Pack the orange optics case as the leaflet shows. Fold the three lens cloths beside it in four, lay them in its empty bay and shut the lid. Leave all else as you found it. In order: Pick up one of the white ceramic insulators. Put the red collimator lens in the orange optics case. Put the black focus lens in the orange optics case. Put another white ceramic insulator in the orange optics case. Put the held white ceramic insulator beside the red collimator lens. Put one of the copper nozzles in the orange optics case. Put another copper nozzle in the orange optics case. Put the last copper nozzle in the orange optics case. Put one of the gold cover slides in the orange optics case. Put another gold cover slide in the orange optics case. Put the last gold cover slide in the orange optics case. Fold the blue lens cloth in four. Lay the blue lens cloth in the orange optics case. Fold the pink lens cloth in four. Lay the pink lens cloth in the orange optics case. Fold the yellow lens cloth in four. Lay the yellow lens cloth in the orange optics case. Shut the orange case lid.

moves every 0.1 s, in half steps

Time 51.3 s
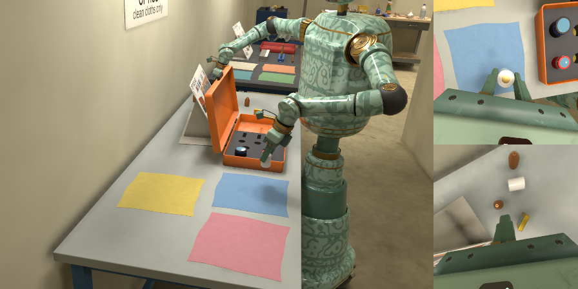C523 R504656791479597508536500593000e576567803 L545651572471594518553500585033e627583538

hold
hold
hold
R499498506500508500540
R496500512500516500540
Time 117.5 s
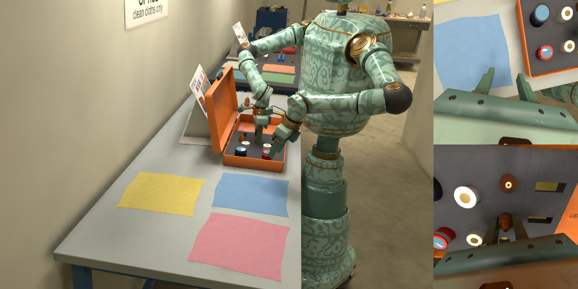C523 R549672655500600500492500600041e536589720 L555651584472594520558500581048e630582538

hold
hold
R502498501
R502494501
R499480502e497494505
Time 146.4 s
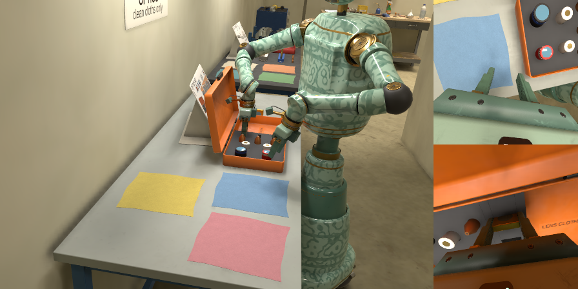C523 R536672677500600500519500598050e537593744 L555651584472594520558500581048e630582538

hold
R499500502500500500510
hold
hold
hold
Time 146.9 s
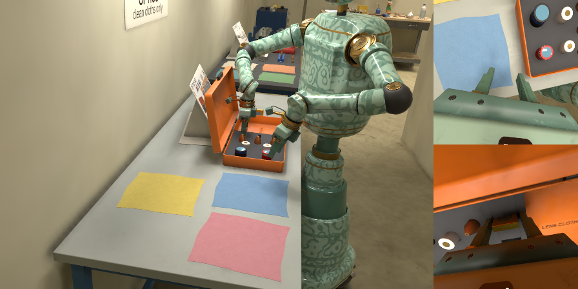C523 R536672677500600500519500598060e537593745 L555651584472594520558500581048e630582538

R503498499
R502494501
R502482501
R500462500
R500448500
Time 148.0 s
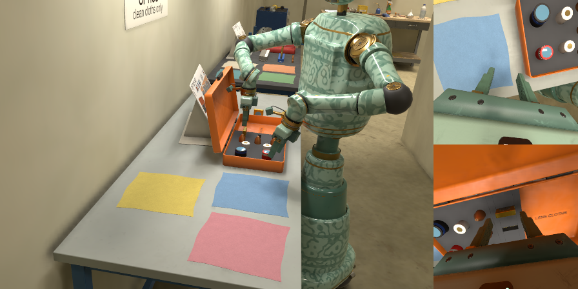C523 R536659677500600500519500598060e535585746 L555651584472594520558500581048e630582538

R504500506500504500512
R506500519500510500500
R513498533500520500500e512510535
R517498546500528500500
R520500555500532500500
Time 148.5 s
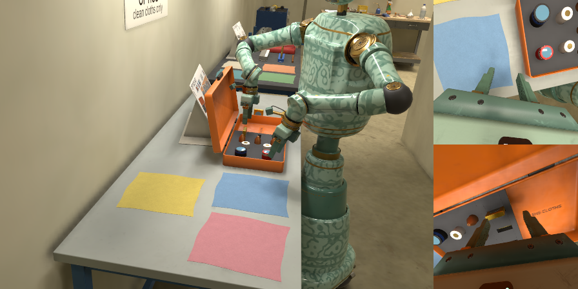C523 R538658683500600500533500595072e537587753 L555651584472594520558500581048e630582538

R521500557500534500500
R522500555500536500500
R520500555500536500500
R520500555500534500500
R522500555501534498500
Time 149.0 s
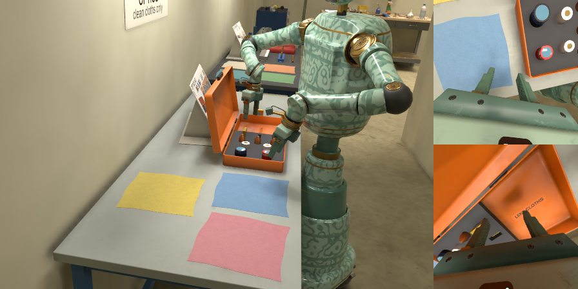C523 R544658698499600500562500579072e544588769 L555651584472594520558500581048e630582538

R521500557501534498500
R519500556500534500500
R518502554500534500500
R517502555500534500500
R519502556500534500500
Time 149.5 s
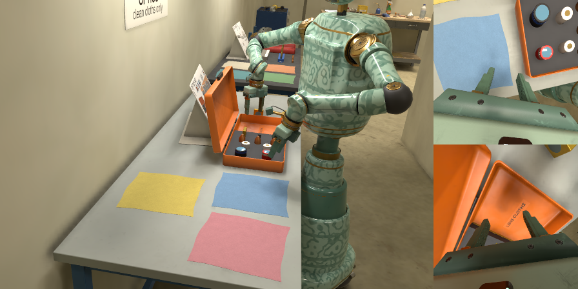C523 R549659715500600500585500552072e554587783 L555651584472594520558500581048e630582538

R519502556500534500500
R517502555500534500500
R517502555501534498500
R515502555501534498500
R514504556500534500500
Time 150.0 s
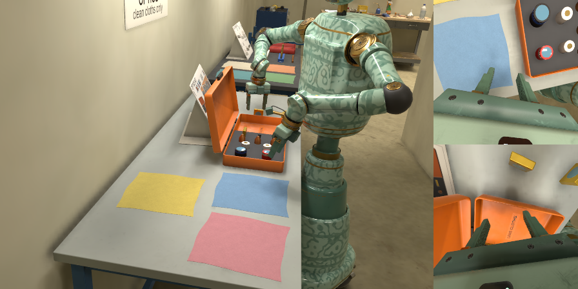C523 R554659730500600500598500522072e567582796 L555651584472594520558500581048e630582538

R516504557500534500500
R517502555500536500500
R515502555500536500500
R515504555500534500500
R514504556500534500500
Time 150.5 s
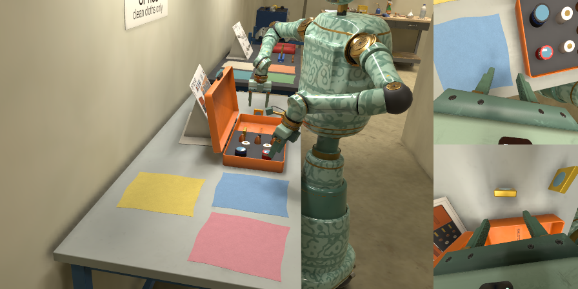C523 R558660745500600500599500489072e581574805 L555651584472594520558500581048e630582538

R514502556500534500500
R515502550500530500500
R510502538500522500500
R506502523501514498500
R502500510500506500500
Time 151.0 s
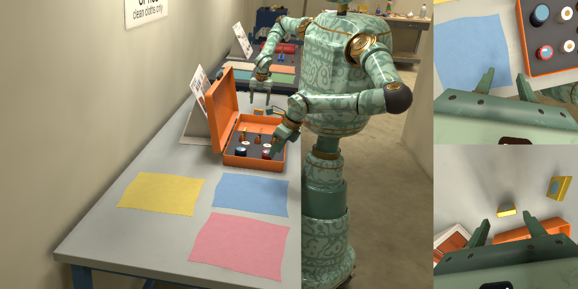C523 R561661755500600500595500468072e590566808 L555651584472594520558500581048e630582538

R501500503500502500500
hold
hold
R501508498500500500494
R501518498
R503528499500498500500
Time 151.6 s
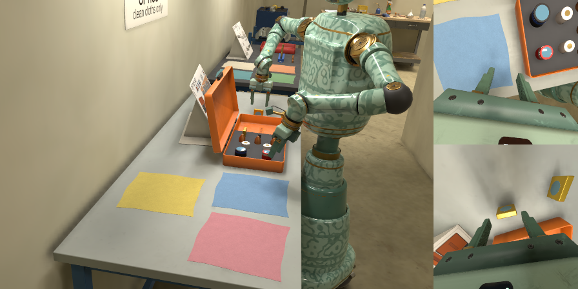C523 R561662756500600500594500467066e589567808 L555651584472594520558500581048e630582538

R503536499
R504540497
R502540496
R501532498500498500500
R500522500
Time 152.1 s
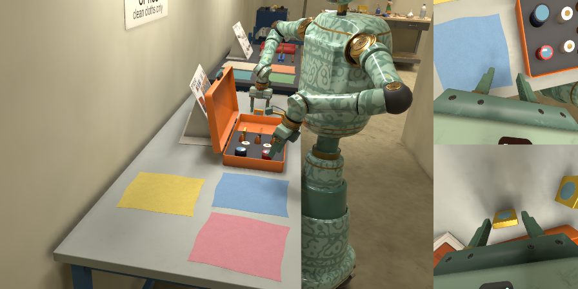C523 R561673755500600500595500468066e585573806 L555651584472594520558500581048e630582538

hold
R503502499
hold
R500500500500500500460
R500500500500500500460
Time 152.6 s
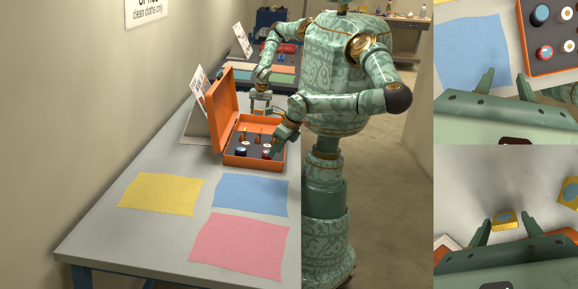C523 R562674755500600500595500469052e584574806 L555651584472594520558500581048e630582538

R500500500500500500460
R500500500500500500490
R500500500500500500490
R500500500500500500490
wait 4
R497490501
R496478500
R496466500
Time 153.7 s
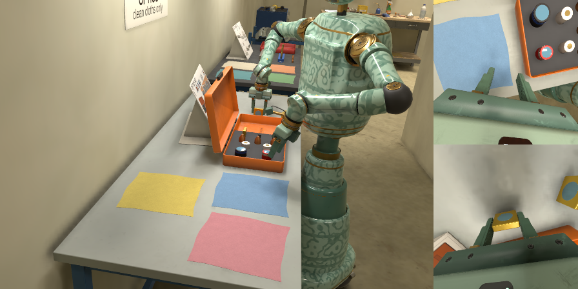C523 R561672755500600500595500469050e585573806 L555651584472594520558500581048e630582538

R495458502
R492454503
R493456501
R492458489500492500500
R491462478500484500500
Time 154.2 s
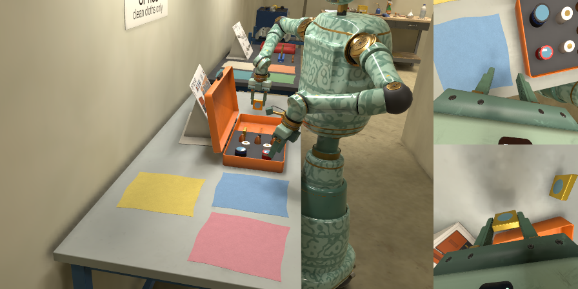C523 R559661754500600500596500471050e588567808 L555651584472594520558500581048e630582538

R492476462500476500500
R492488449500468500500
R493496443502464501500
R494500441500464500500
R494500441500464500500
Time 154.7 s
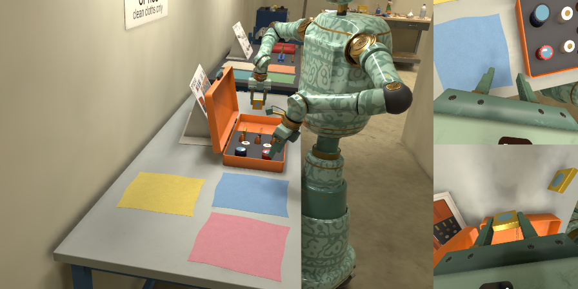C523 R557657741500600500600500500050e579575804 L555651584472594520558500581048e630582538

R493498443500464500500e448532470
R493498443500462500500
R494500441499464502500
R495500442500464500500
R496498440500464500500
